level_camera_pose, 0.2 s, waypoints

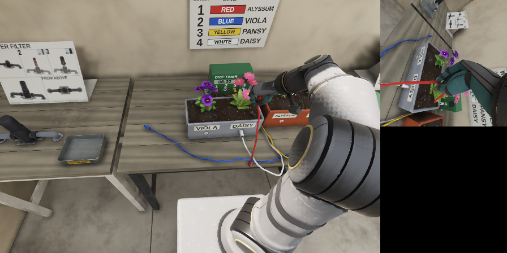R 236 451 439, 17 96 23, -88 4 48, 1, tips 13 33 104, 20 46 105, 5 46 105. Base. Head -3 53. Camera 1558, 0 80 60, 100 0 0
R559613360517596523412504548001t500500500i500500500m500500500 B500500500 E500500

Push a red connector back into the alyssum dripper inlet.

R558605366516596522413504549000t501508497i499495498m500496498
